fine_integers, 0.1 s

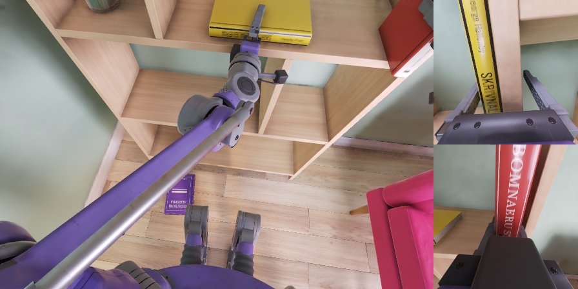R 517 -341 1031, 99 0 -14, 0 -100 0, 32. L 585 -25 913, 99 -13 -6, -6 1 -100, 80. Head 8 64. Camera 68 8 1269, 43 6 -90, 14 -99 0
51705,-34103,103125,23713,-22,20590,3195,58488,-2535,91258,-11819,13529,-12725,8000,1388,11186

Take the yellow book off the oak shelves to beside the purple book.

51730,-34083,103146,23688,-25,20605,0,58290,-2560,90267,-11889,13584,-12726,8000,1388,11183
